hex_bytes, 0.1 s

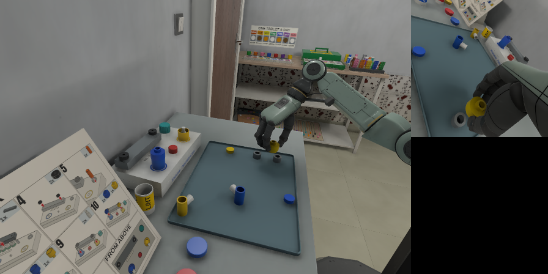R 247 420 720, 0 100 0, -93 0 -36, 35, tips 19 28 148, 30 82 150, 8 82 149, -13 49 74. Base. Camera 1291, 2 49 87, 100 -4 0

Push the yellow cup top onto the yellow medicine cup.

75891D7AA800800800D2A80E80E80980080080080080080080080E7EF800800800
